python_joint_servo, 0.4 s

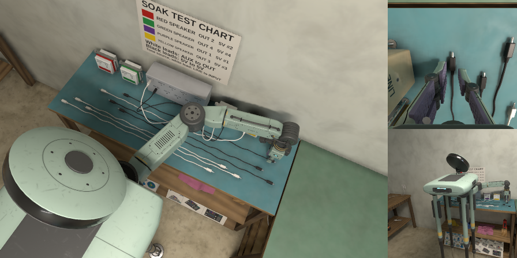R joints 11 97 88 69 -96 -92 9, 663 -459 36, 0 -3 -100, -100 -1 0, 20. Torso joints 592. Base. Camera 87 -270 1225, 41 13 -90, 44 -90 7
arm.servo_j([0.191, 1.689, 1.544, 1.212, -1.676, -1.605, 0.151])
arm.gripper.move(0.020)
torso.move(0.592)
base.move(0.000, 0.000, 0.000)

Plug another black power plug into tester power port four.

arm.servo_j([0.188, 1.664, 1.553, 1.223, -1.656, -1.585, 0.145])
